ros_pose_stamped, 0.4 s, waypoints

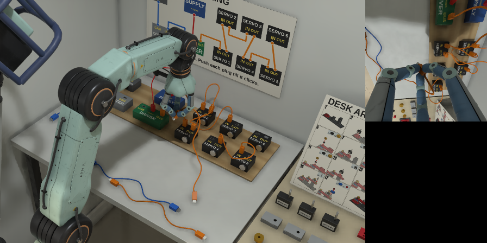R 475 -28 180, 8 0 -100, 87 -50 7, 18, tips 0 -23 146, 11 -7 143, -12 -8 142. Base. Camera -564 -673 1152, 66 40 -64, 56 -83 5
pose: {position: {x: 0.4749, y: -0.0275, z: 0.1803}, orientation: {x: 0.864, y: 0.501, z: 0.036, w: 0.020}}
gripper: {position: 0.0180}
thumb: {thumb_x: 0.0000, thumb_y: -0.0232, thumb_z: 0.1455}
index: {index_x: 0.0112, index_y: -0.0074, index_z: 0.1426}
middle: {middle_x: -0.0119, middle_y: -0.0081, middle_z: 0.1422}
base: {forward: 0.0000, left: 0.0000, turn_left: 0.000}

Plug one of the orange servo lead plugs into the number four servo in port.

pose: {position: {x: 0.5370, y: -0.0793, z: 0.1606}, orientation: {x: 0.760, y: 0.618, z: 0.145, w: 0.139}}
gripper: {position: 0.0314}
thumb: {thumb_x: 0.0000, thumb_y: -0.0221, thumb_z: 0.1452}
index: {index_x: -0.0218, index_y: -0.0116, index_z: 0.1184}
middle: {middle_x: 0.0219, middle_y: -0.0107, middle_z: 0.1194}
base: {forward: -0.0001, left: 0.0001, turn_left: 0.000}
